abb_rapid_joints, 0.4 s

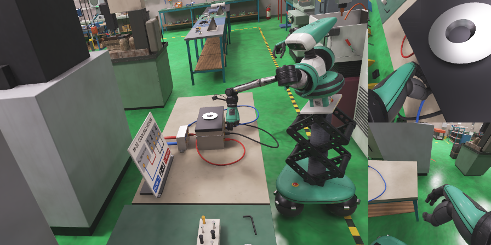R joints 23 66 35 134 99 -95 51, 363 -254 260, -2 49 -87, 100 4 0, 26, tips 15 26 124, 24 67 125, 6 67 125, -10 40 66, -21 39 60. L joints 29 118 -36 111 96 -75 128, 360 536 49, 22 -28 -94, 45 -82 35, 4, tips 12 -35 124, 22 -57 126, 6 -51 125, -9 -41 57, -21 -41 52. Torso joints 194. Base. Camera -415 1827 880, 59 -67 -45, -79 -60 -14
T_ROB_R: MoveAbsJ [23.3,66.2,35.3,134.1,99.5,-95.2,51.0], vmax, fine, tool0;
T_ROB_R: g_MoveTo 25.9;
T_ROB_R: Set_thumb [15.4,26.2,124.2];
T_ROB_R: Set_index [24.0,67.4,125.2];
T_ROB_R: Set_middle [6.5,66.7,124.9];
T_ROB_R: Set_ring [-10.2,40.4,65.9];
T_ROB_R: Set_little [-21.2,38.9,59.8];
T_ROB_L: MoveAbsJ [28.9,118.5,-36.3,110.5,95.6,-74.5,128.2], vmax, fine, tool0;
T_ROB_L: g_MoveTo 3.6;
T_ROB_L: Set_thumb [12.5,-35.4,124.5];
T_ROB_L: Set_index [22.4,-57.1,125.8];
T_ROB_L: Set_middle [5.9,-50.8,125.0];
T_ROB_L: Set_ring [-9.4,-41.1,57.5];
T_ROB_L: Set_little [-21.4,-40.5,52.4];
Set_torso [193.9];
Set_base [0.0,0.0,0.0];

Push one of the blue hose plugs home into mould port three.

T_ROB_R: Set_thumb [15.6,25.7,123.9];
T_ROB_R: Set_index [24.7,67.2,125.5];
T_ROB_R: Set_ring [-10.3,40.5,65.6];
T_ROB_R: Set_little [-20.9,38.8,59.8];
T_ROB_L: MoveAbsJ [27.0,116.2,-33.4,107.9,94.6,-75.6,128.1], vmax, fine, tool0;
T_ROB_L: g_MoveTo 0.0;
T_ROB_L: Set_thumb [21.5,-81.4,97.1];
T_ROB_L: Set_index [18.9,-33.5,114.3];
T_ROB_L: Set_middle [3.8,-28.9,111.1];
T_ROB_L: Set_ring [-9.9,-41.4,56.9];
T_ROB_L: Set_little [-21.4,-41.7,51.1];
